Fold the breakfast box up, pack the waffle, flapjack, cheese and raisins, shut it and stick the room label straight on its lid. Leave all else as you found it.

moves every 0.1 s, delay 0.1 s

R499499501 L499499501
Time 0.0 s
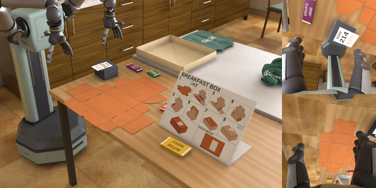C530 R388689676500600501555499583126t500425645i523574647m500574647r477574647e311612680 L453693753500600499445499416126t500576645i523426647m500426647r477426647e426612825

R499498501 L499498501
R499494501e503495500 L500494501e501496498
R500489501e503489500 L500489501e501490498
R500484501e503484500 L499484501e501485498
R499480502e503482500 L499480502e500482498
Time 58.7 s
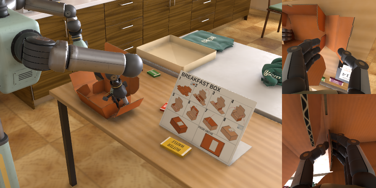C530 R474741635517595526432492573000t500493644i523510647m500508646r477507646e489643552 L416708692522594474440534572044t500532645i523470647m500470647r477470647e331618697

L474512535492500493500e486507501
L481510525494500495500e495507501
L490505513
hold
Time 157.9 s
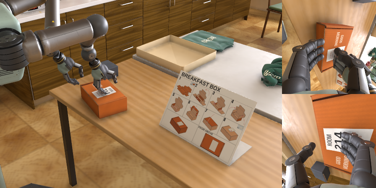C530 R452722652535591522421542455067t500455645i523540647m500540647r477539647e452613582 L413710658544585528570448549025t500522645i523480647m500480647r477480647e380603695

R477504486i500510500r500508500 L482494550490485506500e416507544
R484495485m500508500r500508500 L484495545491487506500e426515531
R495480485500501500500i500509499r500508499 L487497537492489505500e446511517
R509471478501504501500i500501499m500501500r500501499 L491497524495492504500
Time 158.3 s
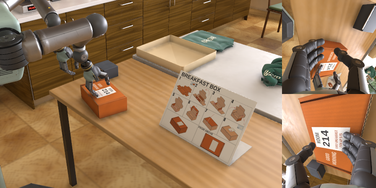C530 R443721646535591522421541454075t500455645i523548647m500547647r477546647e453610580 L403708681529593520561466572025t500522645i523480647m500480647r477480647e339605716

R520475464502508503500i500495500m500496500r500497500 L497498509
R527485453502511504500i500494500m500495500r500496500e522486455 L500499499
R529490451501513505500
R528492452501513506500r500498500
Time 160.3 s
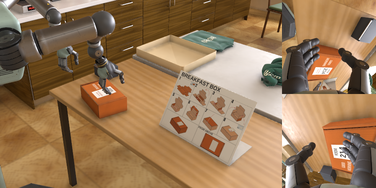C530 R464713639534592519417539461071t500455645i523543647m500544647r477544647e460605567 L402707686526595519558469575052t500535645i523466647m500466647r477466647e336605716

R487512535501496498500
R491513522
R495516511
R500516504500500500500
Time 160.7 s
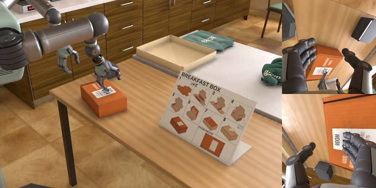C530 R458719657536591522421542455071t500455645i523543647m500544647r477544647e452613582 L402707685526595519558469575068t500544645i523458647m500458647r477458647e336605716

R505510501
R508505502
R511505504m500501500
R513505505
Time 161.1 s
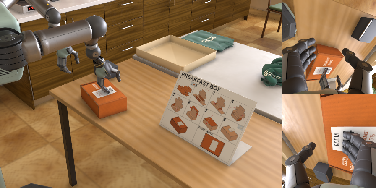C530 R459722658535591521421541454070t500455645i523543646m500543646r477543646e451615583 L401707685526595519558469575069t500544645i523458647m500458647r477458647e336605716

R513505504
R512505504
R512505503e496502505
R512505503e496503506
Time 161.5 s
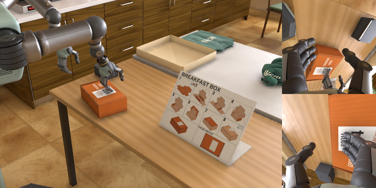C530 R463722661534592521421540454070t500455645i523543646m500543646r477543646e451616583 L402707685526595519558469575069t500544645i523458647m500458647r477458647e336606716

Ri500501501m500501501
Rr500501501
hold
R503503498
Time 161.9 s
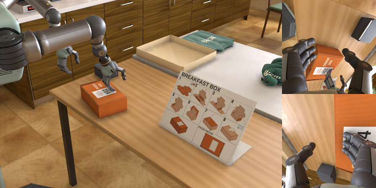C530 R465722662534592521421540454070t500455645i523543646m500543646r477543646e450615584 L402707685526595519558469575069t500544645i523458647m500458647r477458647e336606716

R504491494501501498500
R505477487501502499500r500501501
R503473471502504500500
R500478454502507502500m500499500r500499500
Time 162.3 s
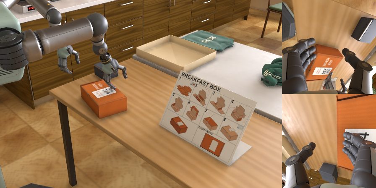C530 R467716659535591521420541456071t500455645i523544647m500544647r477544647e452612581 L402708686526595519558469575069t500544645i523458647m500458647r477458647e336606716

R499486446501509503500r500499499
R499490445501510504500e517488461
R499493446501510504500
R499493445501511504500
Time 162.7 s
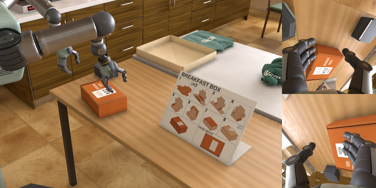C530 R467711636533592518413538468070t500455645i523544647m500543647r477543647e461605564 L402707685526595519558469575069t500544645i523458647m500458647r477458647e336606716

R499493445501511505500
R499492447501509505500
R499494456500508504500
R499496468500506502500e502495475
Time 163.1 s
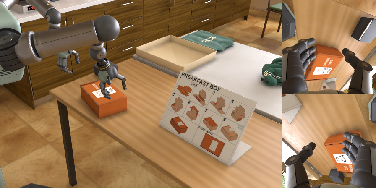C530 R467708613530594515407532482070t500455645i523544647m500543647r477543646e466602544 L402707685526595519558469575069t500544645i523458647m500458647r477458647e336606716

R499498483500503501500
R499499494
hold
R500499500
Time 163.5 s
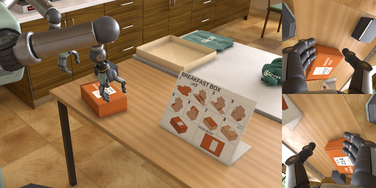C530 R467707607529595514406531486070t500455645i523544647m500543647r477543646e467601536 L402707685526595519558469575069t500544645i523458647m500458647r477458647e336606716

hold
hold
hold
hold
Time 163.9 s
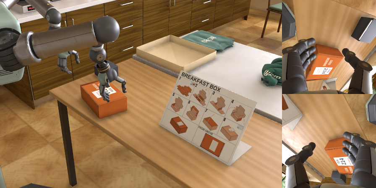C530 R467707607529595514406531486070t500455645i523544647m500543647r477543646e467601536 L402707685526595519558469575069t500544645i523458647m500458647r477458647e336606716

hold
hold
hold
hold
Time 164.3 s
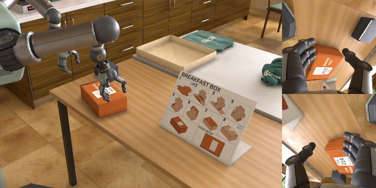C530 R467707607529595514406531486070t500455645i523544647m500543647r477543646e467601536 L402707685526595519558469575069t500544645i523458647m500458647r477458647e336606716

done
